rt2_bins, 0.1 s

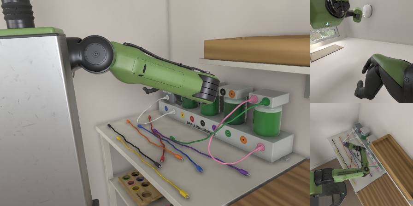R 428 -333 293, 53 79 -31, -12 43 89, 14, tips 18 26 106, 17 68 108, 7 43 74, -10 40 66. Base. Camera -603 -194 508, 94 -18 -28, -21 -98 -6

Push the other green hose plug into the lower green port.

0 128 128 128 128 128 128 218 128 128 128 128 128 128 128 128 128 128 128 128 132 128 127
